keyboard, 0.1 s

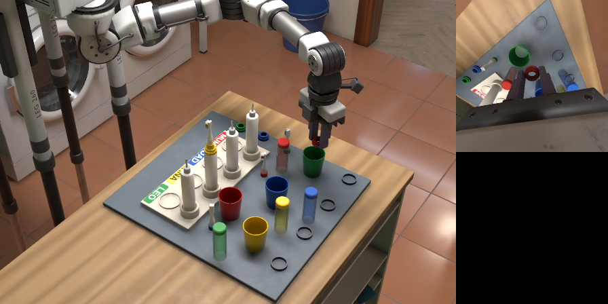R 209 999 1184, 1 100 0, 54 -1 -84, 29. Base. Camera 1151, 0 66 75, 100 1 0

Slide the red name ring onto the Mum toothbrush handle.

> a17 r11 w10 x4
